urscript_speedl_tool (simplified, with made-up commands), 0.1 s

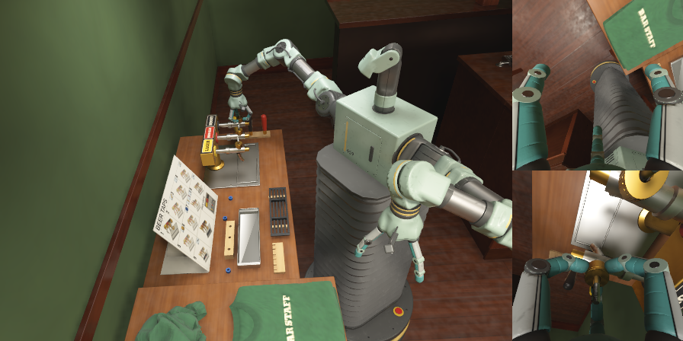R -165 1002 1578, 0 100 0, -99 0 16, 28, tips 0 -22 131, 18 9 132, -21 10 132. L 273 753 548, 0 100 0, -100 0 3, 142, tips 0 82 147, 71 -41 147, -71 -41 147. Base. Camera 1204, -5 65 76, 100 8 0

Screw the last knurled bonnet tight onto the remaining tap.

right: speedl(in_tool([0.000, 0.000, 0.000, 0.00, 0.00, 0.00]), a=5)
right: rq_move(198)
right: set_thumb([0.000, -0.017, 0.001])
right: set_index([0.013, 0.008, 0.003])
right: set_middle([-0.010, 0.009, 0.003])
left: speedl(in_tool([0.000, 0.000, 0.000, 0.00, 0.00, 0.00]), a=5)
left: rq_move(0)
left: set_thumb([0.000, 0.000, 0.000])
left: set_index([0.000, 0.000, 0.000])
left: set_middle([0.000, 0.000, 0.000])
set_base([0.000, 0.000, 0.00])
